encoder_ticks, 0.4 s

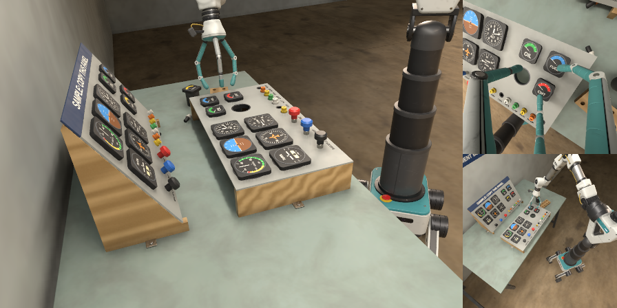R joints -6 120 -65 100 10 27 -116, 324 -636 951, 31 18 -93, -81 -47 -36, 86, tips 0 -49 199, 43 25 199, -43 25 200. Torso joints 459. Base. Camera 1379 -160 1392, -78 -34 -53, -35 93 -8
1982,3414,1307,3189,2161,2353,728,86,0,-49,199,43,25,199,-43,25,200,459,0,0,2048

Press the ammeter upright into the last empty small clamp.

1880,3398,1310,3063,2139,2415,732,87,0,-50,199,43,25,199,-43,25,200,458,0,0,2048
